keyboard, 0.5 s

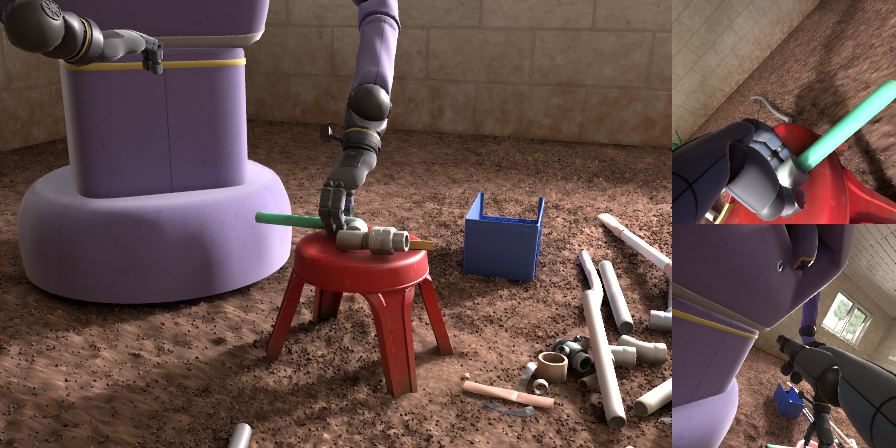R -305 116 1120, 16 82 56, 61 -52 59, 0, tips 59 81 68, 26 79 102, 7 79 102. L 9 343 1148, 3 100 0, 37 -1 93, 34, tips 17 -15 105, 26 -65 106, 7 -65 106. Camera 556, 0 29 96, 100 0 0

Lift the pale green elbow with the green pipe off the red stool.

L> x12 thumb 0 -5 -1 index 0 5 -1 middle 0 4 -1
